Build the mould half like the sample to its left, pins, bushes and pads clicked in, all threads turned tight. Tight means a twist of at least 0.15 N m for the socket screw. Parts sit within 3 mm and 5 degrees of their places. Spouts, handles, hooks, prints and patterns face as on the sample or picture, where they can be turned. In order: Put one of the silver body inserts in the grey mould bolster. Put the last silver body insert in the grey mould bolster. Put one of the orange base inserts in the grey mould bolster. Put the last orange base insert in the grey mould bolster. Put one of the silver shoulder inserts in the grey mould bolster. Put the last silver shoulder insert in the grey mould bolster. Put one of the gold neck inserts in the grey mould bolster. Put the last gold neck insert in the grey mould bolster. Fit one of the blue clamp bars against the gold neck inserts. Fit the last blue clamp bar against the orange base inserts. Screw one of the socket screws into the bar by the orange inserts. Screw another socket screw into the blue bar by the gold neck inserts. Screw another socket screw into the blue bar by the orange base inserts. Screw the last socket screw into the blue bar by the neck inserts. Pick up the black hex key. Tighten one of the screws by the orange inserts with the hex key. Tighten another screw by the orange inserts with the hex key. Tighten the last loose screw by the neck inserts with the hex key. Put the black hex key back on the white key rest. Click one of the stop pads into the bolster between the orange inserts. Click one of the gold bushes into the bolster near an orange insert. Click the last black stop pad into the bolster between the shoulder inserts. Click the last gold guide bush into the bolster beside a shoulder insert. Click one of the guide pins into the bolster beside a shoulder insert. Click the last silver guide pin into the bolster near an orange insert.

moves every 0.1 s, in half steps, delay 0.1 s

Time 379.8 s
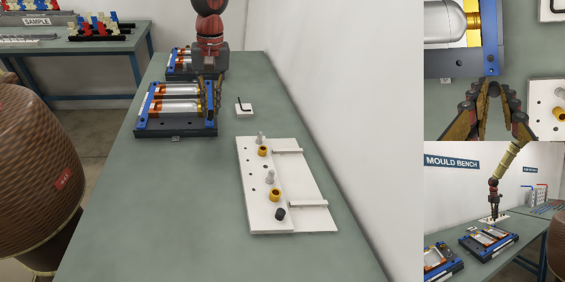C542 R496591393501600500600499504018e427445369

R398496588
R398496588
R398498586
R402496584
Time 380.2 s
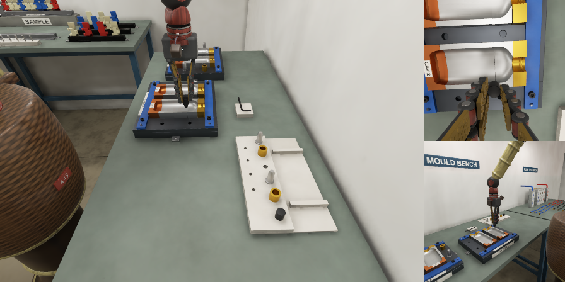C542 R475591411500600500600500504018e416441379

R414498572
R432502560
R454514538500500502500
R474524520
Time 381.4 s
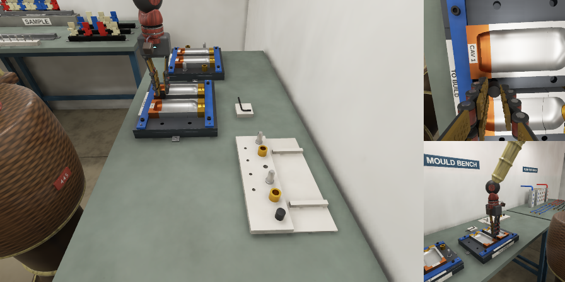C542 R455597430500600500600500504018e408442390

R498504498
R496508498
R496512498
R498510498
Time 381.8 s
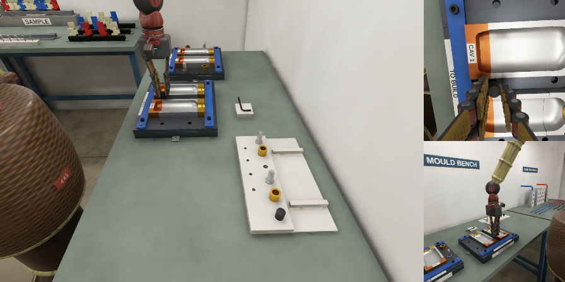C542 R455599430500600499600501504018e409444391

R500506498
hold
R498498498
hold
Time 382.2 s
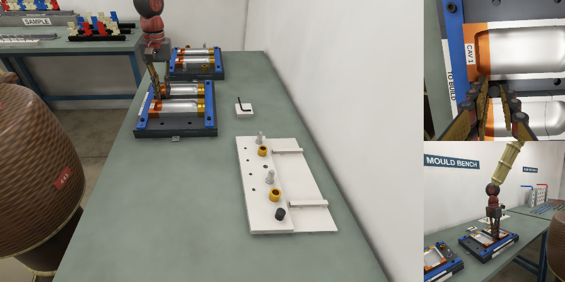C542 R455601430499600500600501504018e410444391

hold
R498496498500500500510
R498496498500500500507
hold
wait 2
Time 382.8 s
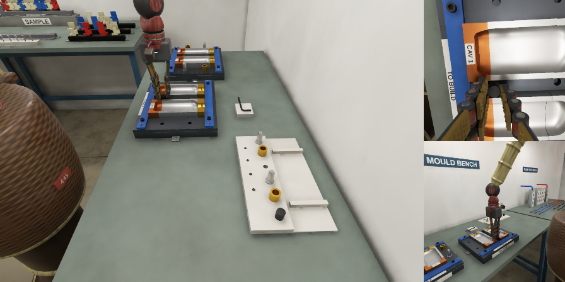C542 R455601430499600500600501504023e410445391

hold
hold
hold
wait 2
R496492498500500500482
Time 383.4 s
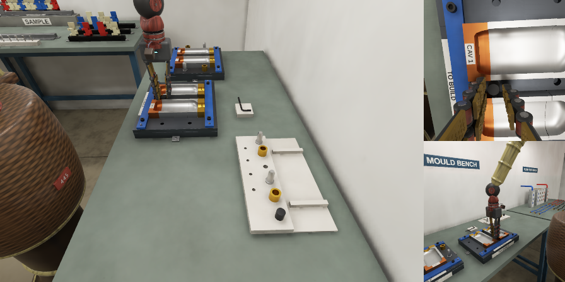C542 R455601430500600500600500504025e410445391

R496488498
hold
R498492498
hold
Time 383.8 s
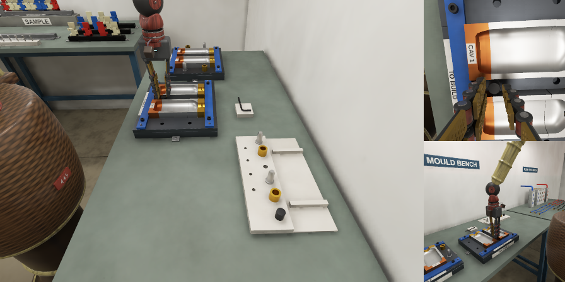C542 R455599430499600499600501504023e409444391

hold
R498500498
R498504498
R498508498
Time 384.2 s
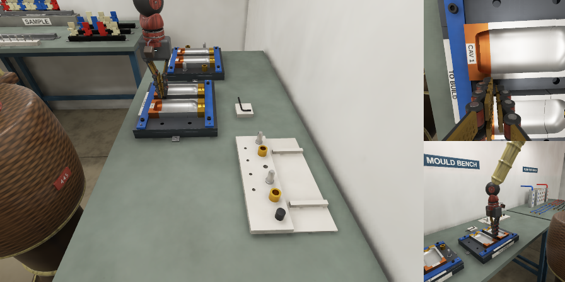C542 R455600430499600499600501504004e410444391

R498512498
R498514498
R496516498
R496524498
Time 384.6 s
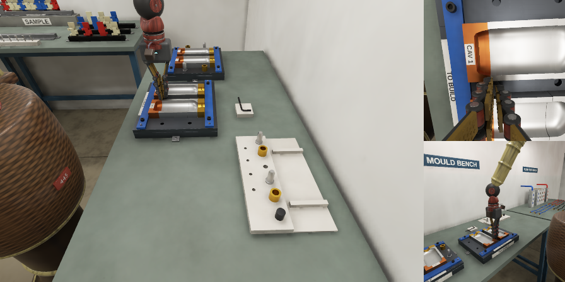C542 R455601430500600500600500504003e411445392

R496528498
R496528498500500500500
R496530498
R496528498
